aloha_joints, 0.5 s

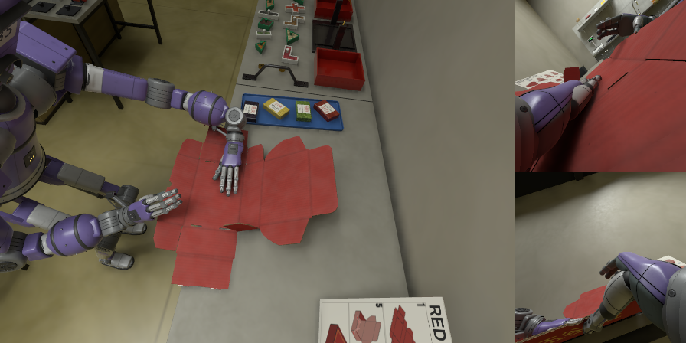R joints 21 13 -22 117 31 22 17, 483 -42 847, 75 66 0, 41 -48 77, 95, tips 14 -11 123, 21 99 126, 4 99 125, -12 99 122. L joints 91 27 -48 52 111 -72 -85, 627 95 732, 7 -39 -92, -4 92 -39, 29, tips 55 -105 74, 27 -144 96, 4 -154 102, -17 -143 100. Torso joints 278. Base. Camera 739 -380 1528, -2 55 -83, 99 12 6
[1.589, 0.468, -0.837, 0.899, 1.933, -1.264, -1.485, 0.30, 0.055, -0.105, 0.074, 0.027, -0.144, 0.096, 0.004, -0.154, 0.102, -0.017, -0.143, 0.100, 0.367, 0.226, -0.388, 2.043, 0.549, 0.376, 0.299, 0.99, 0.014, -0.011, 0.123, 0.021, 0.099, 0.126, 0.004, 0.099, 0.125, -0.012, 0.099, 0.122, 0.278, 0.000, 0.000, 0.000]

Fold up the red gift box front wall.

[1.595, 0.463, -0.865, 0.892, 1.895, -1.257, -1.467, 0.15, 0.056, -0.103, 0.075, 0.027, -0.136, 0.104, 0.005, -0.145, 0.111, -0.017, -0.143, 0.099, 0.528, 0.057, -0.256, 2.033, 0.610, 0.010, 0.276, 0.84, 0.016, 0.001, 0.126, 0.021, 0.099, 0.126, 0.004, 0.099, 0.125, -0.012, 0.099, 0.122, 0.278, 0.000, 0.000, 0.000]
